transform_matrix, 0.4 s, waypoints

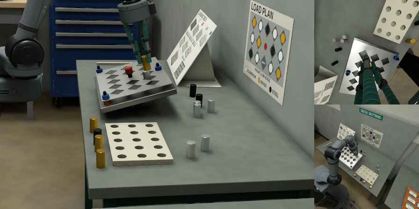R 511 -67 1033, 26 -1 -97, -45 -89 -11, 24. Base. Camera 224 -1792 1483, 18 93 -33, 98 -18 5
matrix: 0.856 -0.448 0.258 0.511 -0.461 -0.887 -0.011 -0.067 0.234 -0.110 -0.966 1.033; gripper: 0.024
base: 0.000 0.000 0.000

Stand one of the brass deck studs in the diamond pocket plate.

matrix: 0.856 -0.447 0.260 0.524 -0.461 -0.887 -0.005 -0.058 0.233 -0.115 -0.966 0.996; gripper: 0.015
